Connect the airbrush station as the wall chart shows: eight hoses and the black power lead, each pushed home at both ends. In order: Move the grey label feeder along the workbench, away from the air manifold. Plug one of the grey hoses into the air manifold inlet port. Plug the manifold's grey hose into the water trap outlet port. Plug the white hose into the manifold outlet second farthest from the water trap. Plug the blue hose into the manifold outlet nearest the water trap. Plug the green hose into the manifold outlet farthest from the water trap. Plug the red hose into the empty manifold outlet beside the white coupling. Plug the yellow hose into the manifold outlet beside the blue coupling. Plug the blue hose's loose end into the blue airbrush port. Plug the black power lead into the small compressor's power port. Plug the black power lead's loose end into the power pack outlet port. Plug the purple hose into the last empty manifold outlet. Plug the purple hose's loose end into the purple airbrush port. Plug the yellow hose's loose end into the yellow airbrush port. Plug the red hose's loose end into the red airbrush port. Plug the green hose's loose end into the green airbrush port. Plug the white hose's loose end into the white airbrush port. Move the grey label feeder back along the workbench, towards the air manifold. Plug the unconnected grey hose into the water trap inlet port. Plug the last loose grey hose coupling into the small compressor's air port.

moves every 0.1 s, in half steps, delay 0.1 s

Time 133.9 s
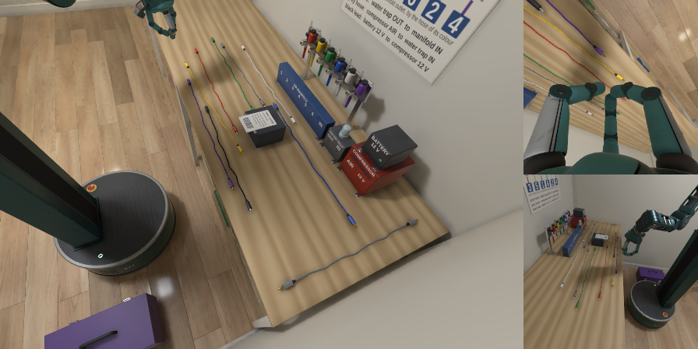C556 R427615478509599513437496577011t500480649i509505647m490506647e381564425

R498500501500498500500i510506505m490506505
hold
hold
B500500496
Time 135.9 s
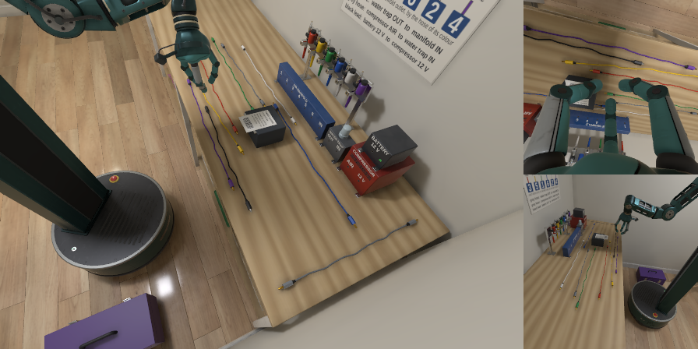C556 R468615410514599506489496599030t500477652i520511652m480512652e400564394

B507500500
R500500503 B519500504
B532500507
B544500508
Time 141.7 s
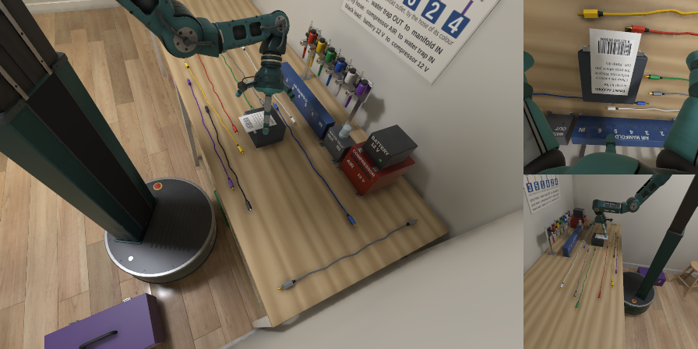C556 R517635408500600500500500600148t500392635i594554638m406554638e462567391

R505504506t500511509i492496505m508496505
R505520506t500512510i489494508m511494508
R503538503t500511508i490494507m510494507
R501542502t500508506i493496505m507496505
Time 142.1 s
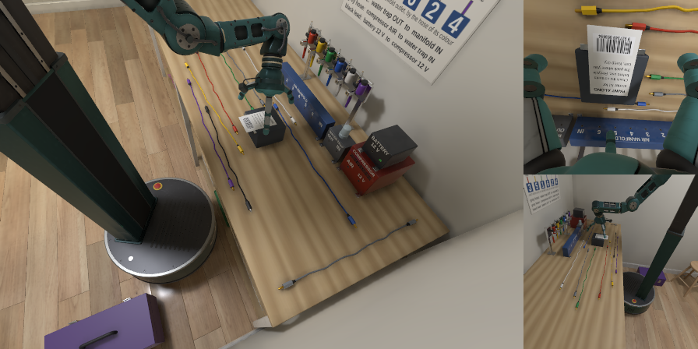C556 R518637409500600500500500600148t500403645i586550643m414550643e463566392

R500538500t500503502i494497504m506497504
R500534500t500502501
R500530500t500502500i495497503m505497503
R500526500t500515505i479488508m521488508
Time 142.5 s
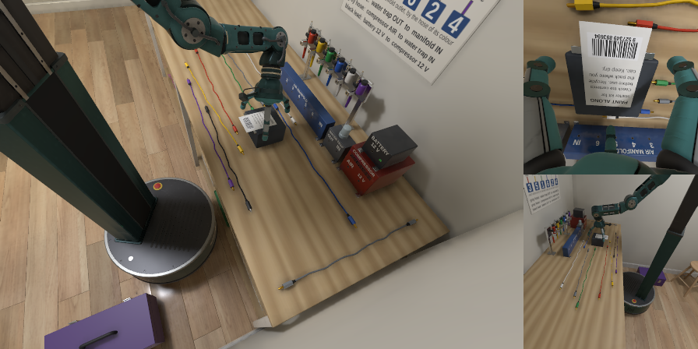C556 R518646409500600500500500600148t500409649i579546648m421546648e466564394

R500522500t500500499i498499501m502499501
R500516500t500512504i484491505m516491505
R499512498t500493498i510506496m490506496
Ri511506496
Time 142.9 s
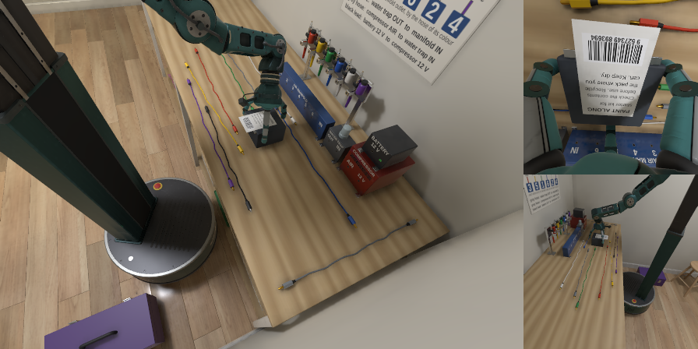C556 R518650410500600500500500600142t500418652i569540653m433539653e469561396

Ri513507494
Ri504502498
Rt500512503i494496504m503498503
Ri494496504m504498503
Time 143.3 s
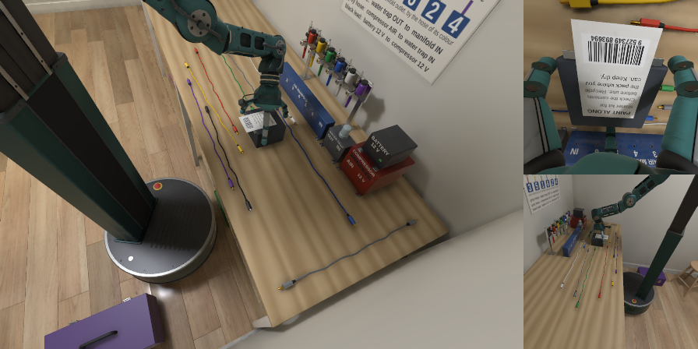C556 R518650409500600500500500600148t500410649i580546648m422545649e469560396

Rt500508503i494496504m505497503
Rt500496500i494496501m507496501
Ri498499501
Rt500498500m504498500
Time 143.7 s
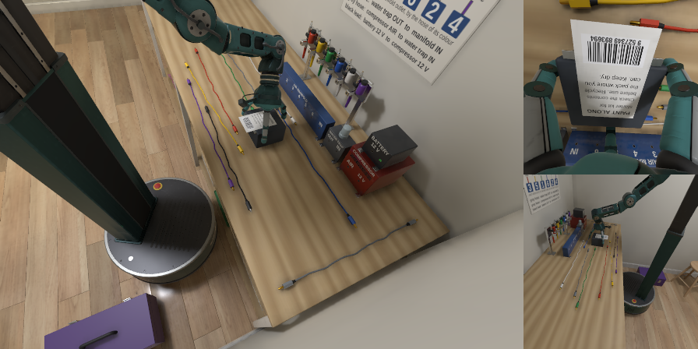C556 R518650409500600500500500600148t500418653i573542652m430541653e469560396

Rt500503500m504498500
Rt500505500i501500500m504498500
Rt500505500m504498500
Rt500504500m504498500
Rt500503500m504498500
Rt500502500m504498500
Rt500497500m504498500
Rt500497500m504498500
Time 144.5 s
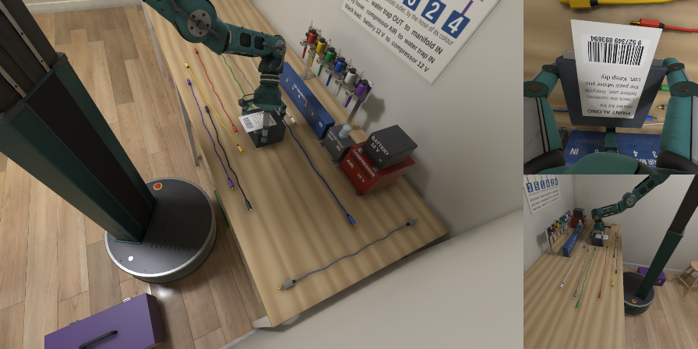C556 R518650409500600500500500600139t500424652i575543652m439535653e469560396

Rm504498500
Rm504498500
Rm504498500
Rm504498500
Rm504498500
Rt500510502i487493505m510494501
Rt500529503i463478507m532481496
Rt500545499i440466500m551470484
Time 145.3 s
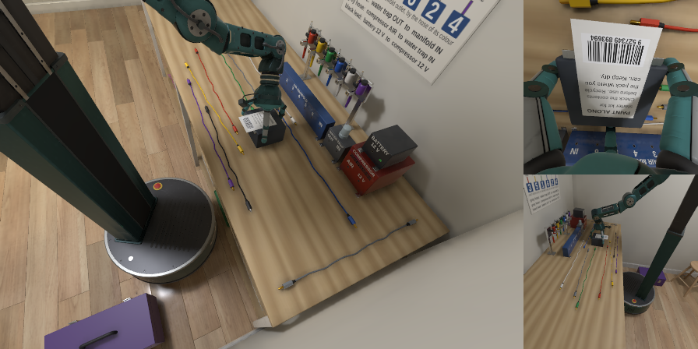C556 R518650409500600500500500600133t500423653i574543652m446531653e469560396

Rt500549497i437464495m557467478
hold
Ri441466496
hold
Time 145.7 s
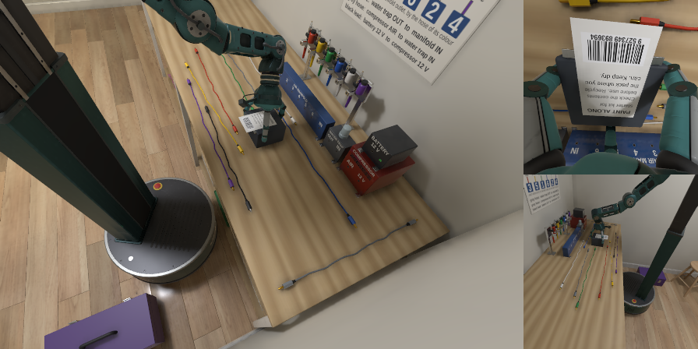C556 R518650410500600501501499600124t500426653i567539653m448530653e469561396

Rm555467477
R499496493
R500486482
R503478459i440467496m555467477
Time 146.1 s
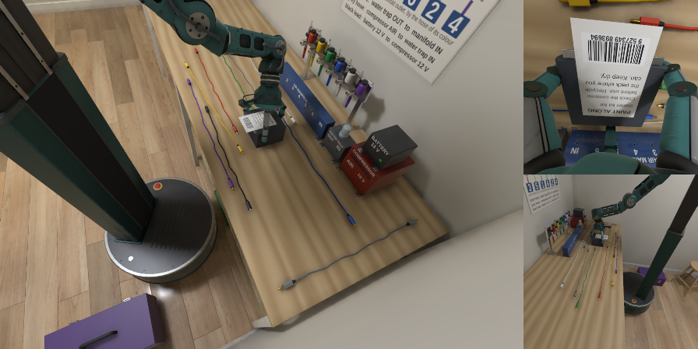C556 R518650409500600501501499600124t500426653i567539653m448530653e468561395

R505472437i441467496m555467477
R508466418i438464494m554469478
R511466416
R510456417
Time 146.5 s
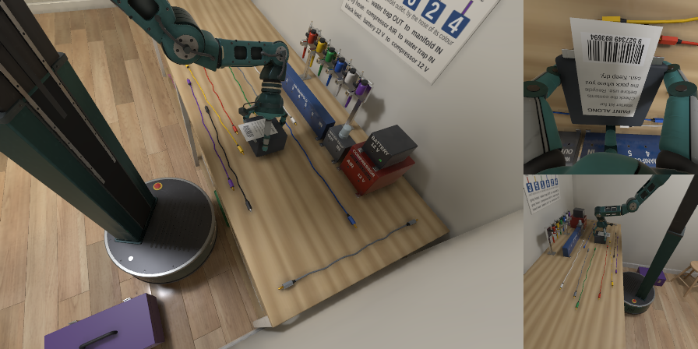C556 R519648396499600501500499600124t500426653i567539653m449530653e463568387

R507462420
R507470420
R504482417
R506482415
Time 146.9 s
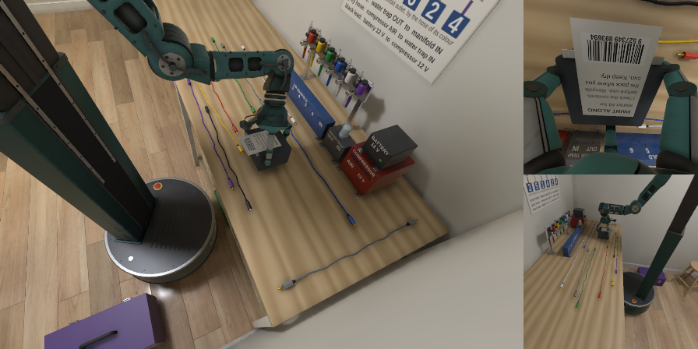C556 R520644378499600501500499600124t500426653i567539653m449530653e459572377

R506484415
R506484415
R504484417
R506484418
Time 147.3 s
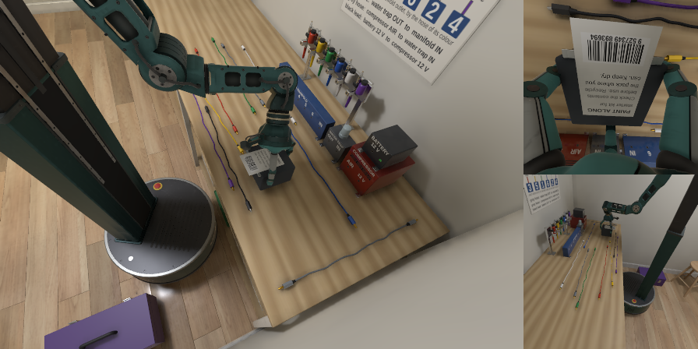C556 R522644360499600501500499600124t500426653i567539653m449530653e457574370

R506486418
R506486415
R504486417
R504488417
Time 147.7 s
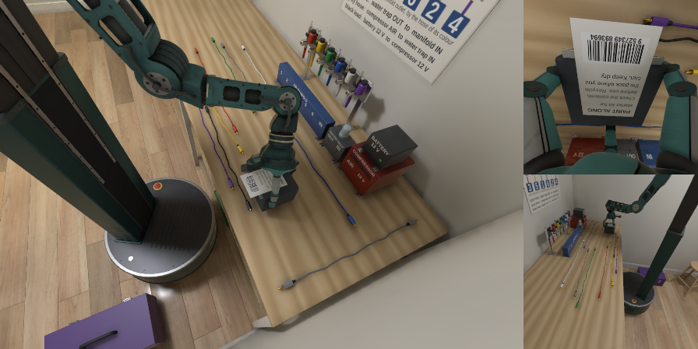C556 R523644343499600501500499600124t500426653i567539653m449530653e458574364

R506488418
R506488418
R506490418
R504494417
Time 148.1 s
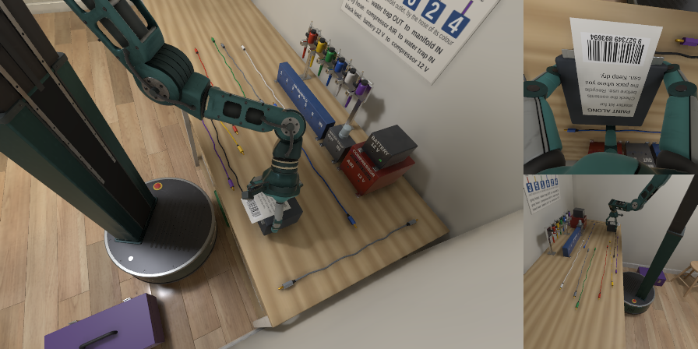C556 R525645325499600501500499600124t500426653i567539653m449530653e461572357

R506494418
R505494424
R504498435
R504500451
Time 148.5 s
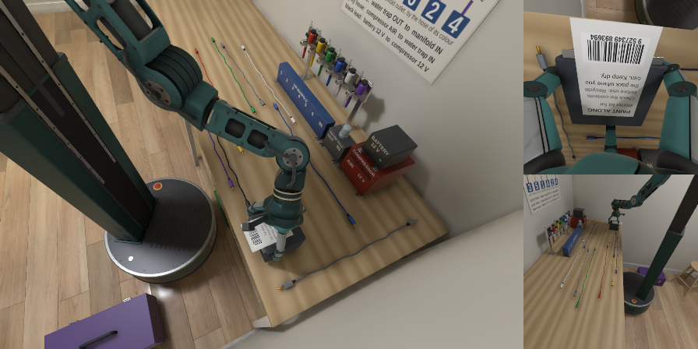C556 R526647308499600501500499600124t500426653i567539653m449530653e467567349

R503500469
R503496485
R502490496
R502488499
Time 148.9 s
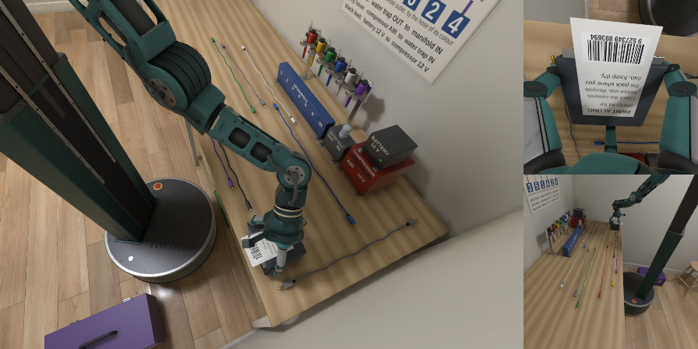C556 R526650302500600501500499600124t500426653i567539653m449530653e472562343

R500488500497500500500
hold
hold
R500500500t500525502i468482504m530483495
